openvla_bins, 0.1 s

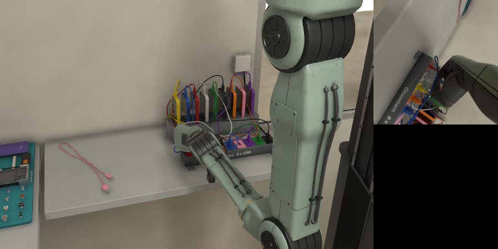R 48 40 1377, 46 -14 88, -89 -7 46, 0, tips 22 50 129, 25 63 131, 8 54 75, -14 52 67. Camera 1612, -1 -88 -47

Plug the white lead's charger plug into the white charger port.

128 126 127 128 128 128 0 128 128 128 128 128 128 128 128 128 128 128 128
